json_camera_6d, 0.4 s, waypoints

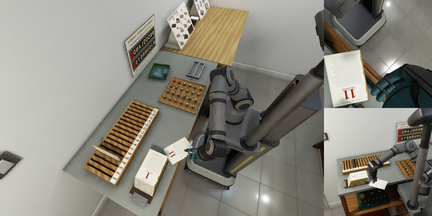R 127 218 743, -71 5 71, 53 69 49, 22, tips 12 22 104, 17 57 106, 4 56 105. Base. Camera 887, -4 -59 -81
{"arm": {"position": [0.127, 0.218, 0.743], "rotation": [0.463, -0.724, 0.512, 0.535, 0.689, 0.489], "gripper": 0.022, "thumb": [0.012, 0.022, 0.104], "index": [0.017, 0.057, 0.106], "middle": [0.004, 0.056, 0.105]}, "base": [0.000, 0.000, 0.000]}

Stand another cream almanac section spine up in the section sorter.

{"arm": {"position": [0.127, 0.218, 0.743], "rotation": [0.463, -0.724, 0.510, 0.536, 0.688, 0.490], "gripper": 0.022, "thumb": [0.012, 0.022, 0.104], "index": [0.017, 0.057, 0.106], "middle": [0.004, 0.056, 0.105]}, "base": [0.000, -0.034, 0.001]}
